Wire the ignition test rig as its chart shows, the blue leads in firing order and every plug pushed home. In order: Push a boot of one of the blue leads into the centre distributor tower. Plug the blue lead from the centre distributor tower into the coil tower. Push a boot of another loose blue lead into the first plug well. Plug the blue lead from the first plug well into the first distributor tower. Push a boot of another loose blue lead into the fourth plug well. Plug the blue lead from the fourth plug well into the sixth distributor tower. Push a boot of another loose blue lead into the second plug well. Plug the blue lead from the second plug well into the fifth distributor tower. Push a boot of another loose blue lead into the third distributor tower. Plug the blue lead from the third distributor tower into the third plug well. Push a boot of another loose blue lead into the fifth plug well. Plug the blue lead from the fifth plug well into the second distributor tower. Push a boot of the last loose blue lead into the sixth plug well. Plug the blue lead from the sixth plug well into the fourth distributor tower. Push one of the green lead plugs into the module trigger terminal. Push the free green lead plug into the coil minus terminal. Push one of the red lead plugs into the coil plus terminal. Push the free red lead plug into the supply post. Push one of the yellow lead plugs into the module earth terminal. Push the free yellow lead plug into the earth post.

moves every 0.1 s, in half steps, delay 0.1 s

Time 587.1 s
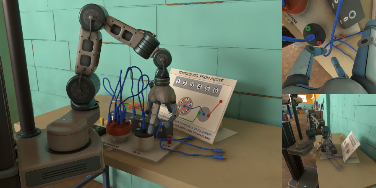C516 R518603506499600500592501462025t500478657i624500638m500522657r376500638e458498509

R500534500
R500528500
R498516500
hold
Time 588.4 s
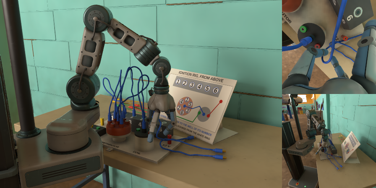C516 R518609506500600500592500462011t500486657i624500638m500516657r376500638e461499509

Rt500505500m500496500
Rt500505500m500496500
Rt500505500m500496500
Rt500504500m500495500
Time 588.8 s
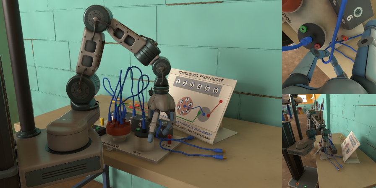C516 R518609506500600500592500462002t500491658i624500638m500512657r376500638e461499509

R504492498m500495500
R508478499m500495500
R512462499t500503498m500496498r501500501
R514452499t500505498i497500502m500495497r504500504
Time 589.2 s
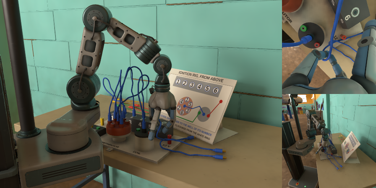C516 R519606506500600500592500462000t500493658i624500638m500509658r376500638e460499509

R516444500t500507497i496500504m500493496r506500505
R520442498t500507497i493500506m500491495r507500506
R524440499500498502500i493500505r507500505
R528438501i493500505r507500505
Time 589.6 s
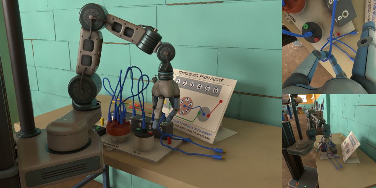C516 R523592506500600500593500462000t500494658i618500643m500509658r383500644e457498509

R530436501500498500500i493500505r507500505
R528436499500498500500i493500505r507500505
R528436499500496500500i493500505r507500505
R530436499i493500505r507500504
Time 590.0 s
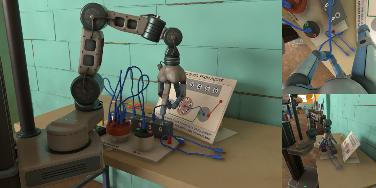C516 R529578506500600500593500464000t500494658i610500649m500509658r391500650e459498508

R528438499i493500504r506500503
R528440497502498500500i496500502r504500502
R526440497m500492496r503500502
R527438495i498500501
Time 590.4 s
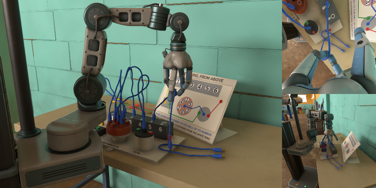C516 R534566507500600500594500466000t500492659i604500653m500507657r397500653e463498507

R525442495500500500500
R521452494500498500500
R515466495
R509482495
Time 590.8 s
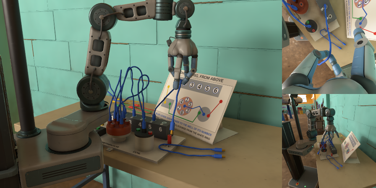C516 R538556507499600500594500467000t500492659i602500654m500508657r398500654e467498506

Rt500509495
hold
R502498496
hold
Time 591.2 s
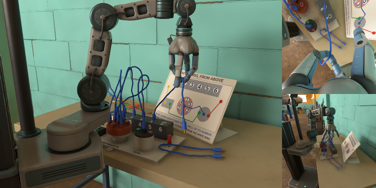C516 R538555507500600500594500467000t500492659i602500654m500508657r398500654e467498506

hold
hold
hold
hold
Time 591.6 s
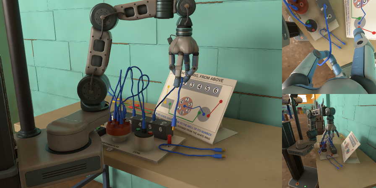C516 R538555507500600500594500467000t500492659i602500654m500508657r398500654e467498506

hold
hold
hold
hold
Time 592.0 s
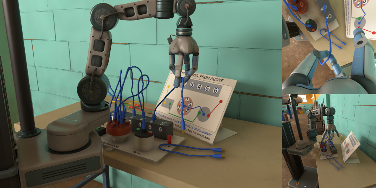C516 R538555507500600500594500467000t500492659i602500654m500508657r398500654e467498506

hold
hold
hold
hold
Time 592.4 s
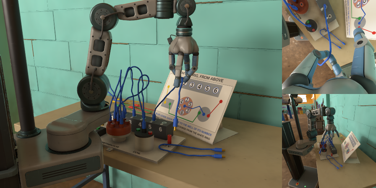C516 R538555507500600500594500467000t500492659i602500654m500508657r398500654e467498506

hold
hold
hold
hold
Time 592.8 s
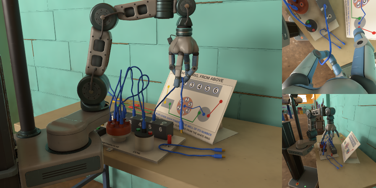C516 R538555507500600500594500467000t500492659i602500654m500508657r398500654e467498506

hold
hold
hold
hold
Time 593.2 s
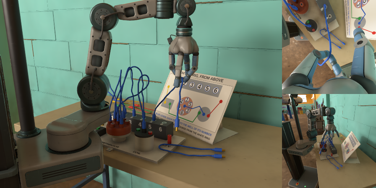C516 R538555507500600500594500467000t500492659i602500654m500508657r398500654e467498506

hold
hold
hold
hold
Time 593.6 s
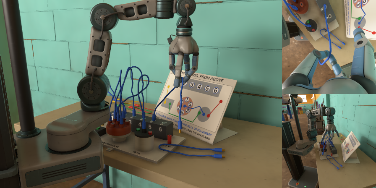C516 R538555507500600500594500467000t500492659i602500654m500508657r398500654e467498506

hold
hold
hold
hold
